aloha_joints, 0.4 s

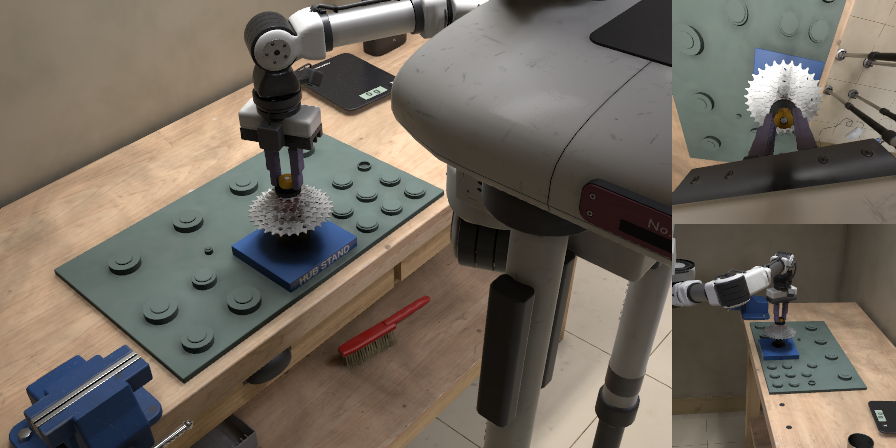R joints 65 108 -80 124 111 -88 126, 623 1 158, 0 0 -100, -91 -40 0, 24. Torso joints 662. Base. Camera -149 628 840, 57 -54 -62, -71 -70 -6
[1.138, 1.880, -1.388, 2.160, 1.932, -1.543, 2.200, 0.22, 0.662, 0.000, 0.000, 0.000]

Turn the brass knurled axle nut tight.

[1.149, 1.961, -1.427, 2.158, 1.975, -1.466, 2.806, 0.08, 0.661, 0.000, 0.000, 0.000]
